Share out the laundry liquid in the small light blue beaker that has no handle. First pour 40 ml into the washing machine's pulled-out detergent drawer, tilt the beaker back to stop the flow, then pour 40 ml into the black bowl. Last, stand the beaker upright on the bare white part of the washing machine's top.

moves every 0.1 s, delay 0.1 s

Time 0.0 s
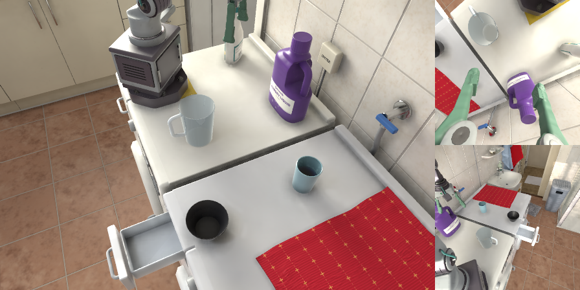C551 R510617443501600500536500593100

hold
R500500499
R500501498499499501500
R500505494497495502500
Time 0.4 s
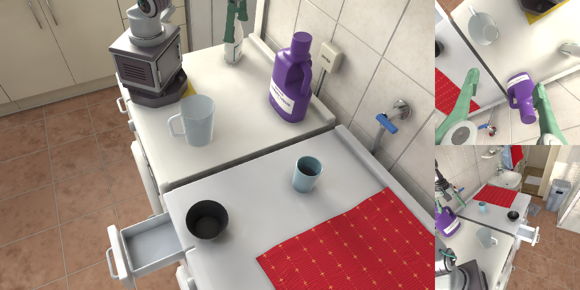C551 R510617442501600500536500593100

R501509489494491504500
R501514481491486507500
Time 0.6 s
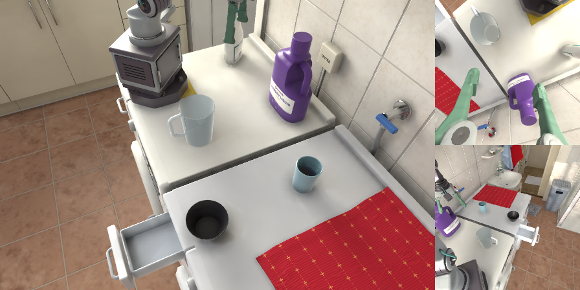C551 R510619441499600497531504595100

R501519473487481509500
R502523469485477510500
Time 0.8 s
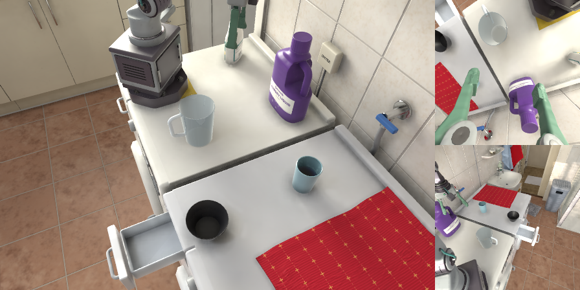C551 R510622436493599488520513597100

R504525467484473511500
R506526466484471512500
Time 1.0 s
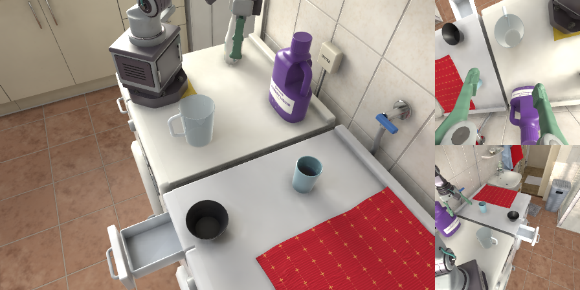C551 R510627429489596476500525597100

R508526465484471513500
R511526467485470512500
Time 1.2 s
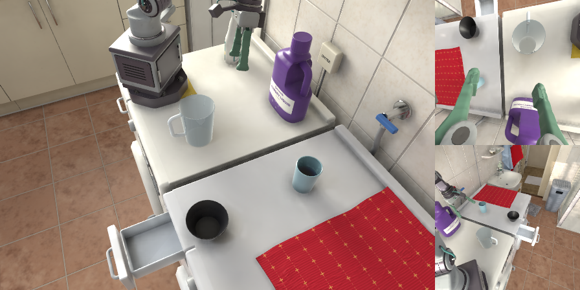C551 R512633422487591462477534591100

R514526469485469512500
R517526471486469512500
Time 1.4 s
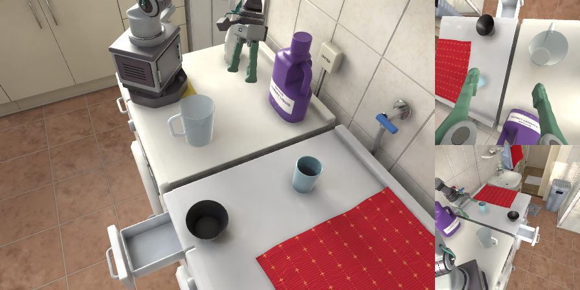C551 R514639414488585449454540579100

R520525473488469512500
R523525474488469512500
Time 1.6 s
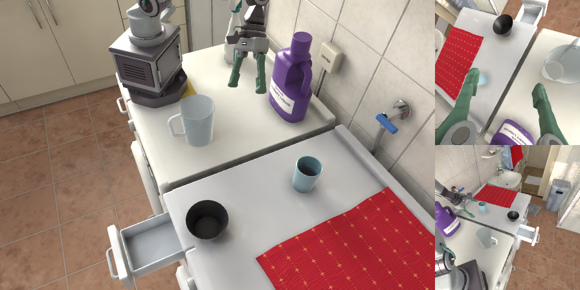C551 R518644408493579439434542562100

R526525475489468512500
R530526477489467512500
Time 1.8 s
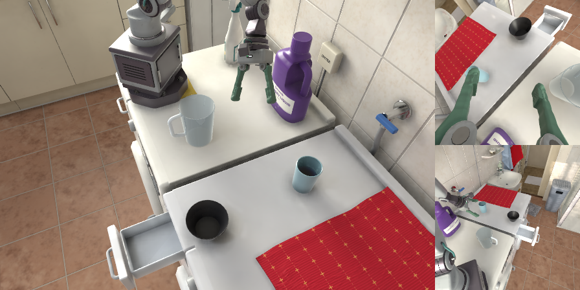C551 R523650403501573432418539541100

R533526478490467512500
R535526480491467512500
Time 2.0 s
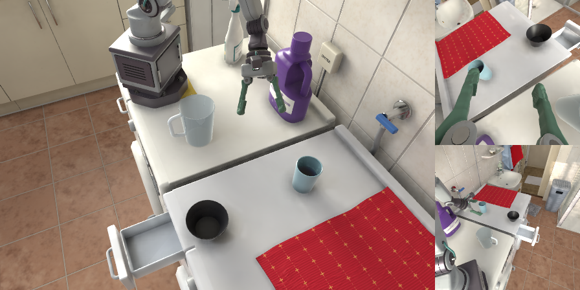C551 R530656398511568428407533517100

R537526481491467513500
R538526482492467513500
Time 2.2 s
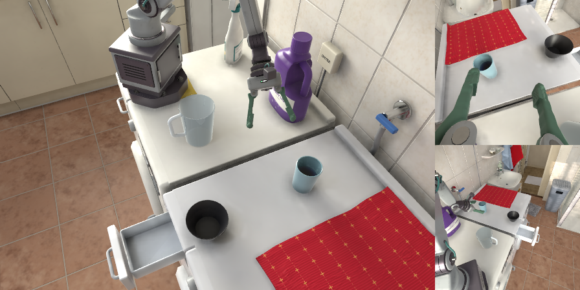C551 R537662394522566428403523492100

R537524483493469512500
R531520487494474510500
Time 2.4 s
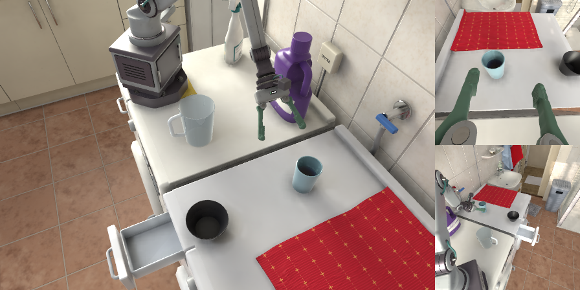C551 R546667390533565431406512467100

R524515490495480507500
R517510493497486504500
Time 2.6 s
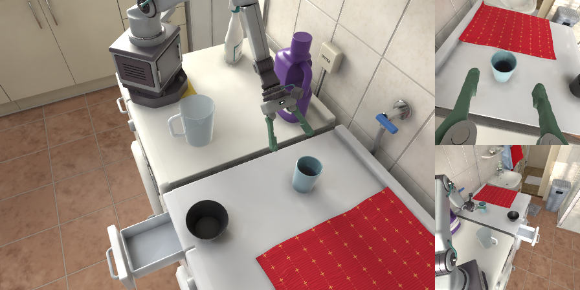C551 R552671388540564435413504451100

R509505496498493502500
R504502498499497501500
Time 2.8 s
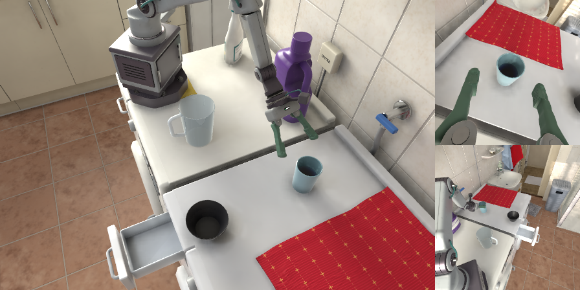C551 R555673386544564437417501444100

hold
hold
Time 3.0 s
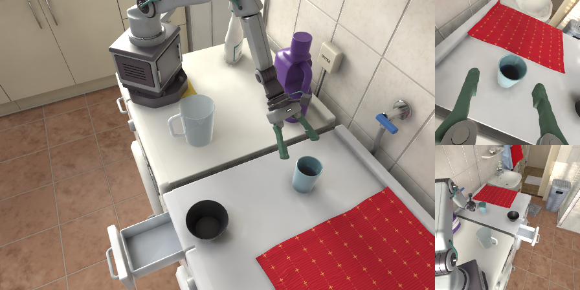C551 R555674386544564437418500442100

hold
R500503497
R501508493
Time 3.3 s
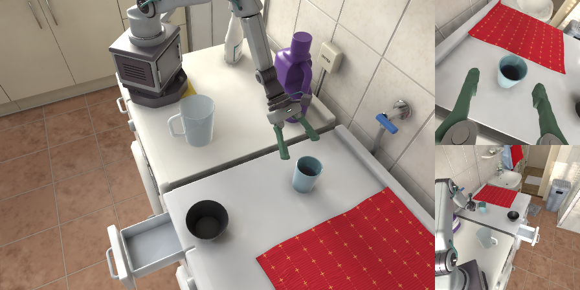C551 R555674386544564437418500442100

R504518485
R507527479
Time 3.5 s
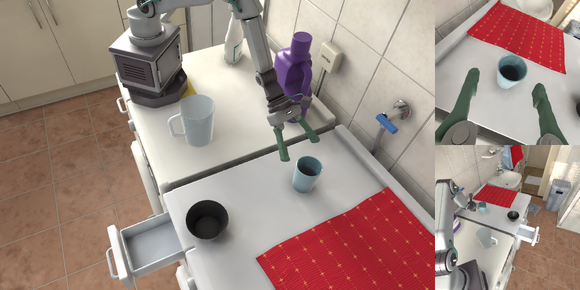C551 R556676384544564437418500442100

R509532477501500500500
R510530479
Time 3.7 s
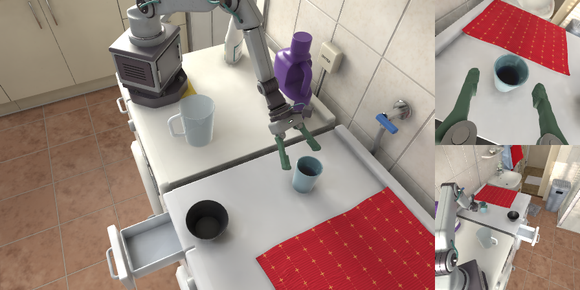C551 R558683379544564437418500442100

R508521486
R505512492
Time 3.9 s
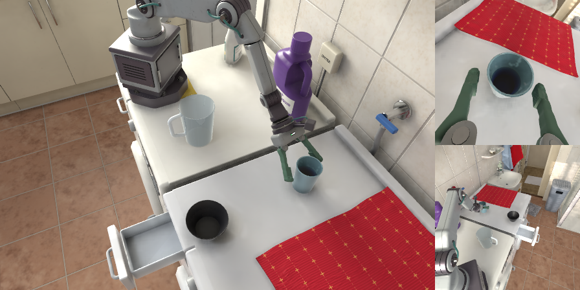C551 R560690374544565438418500442100

R502505496
hold
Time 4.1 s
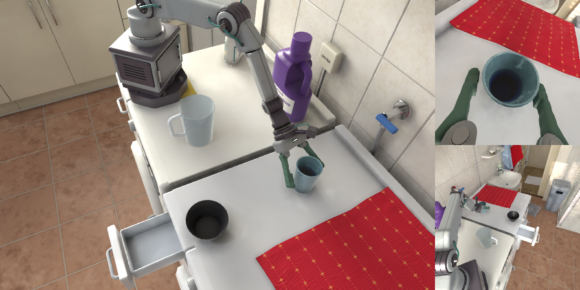C551 R560691373544565438418500442100

R500500500
R500500501500500500460
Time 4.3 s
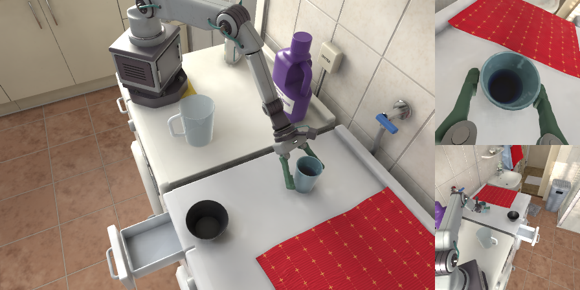C551 R560691373544565438418500442100

R500500501500500500460
R500500500500500500460
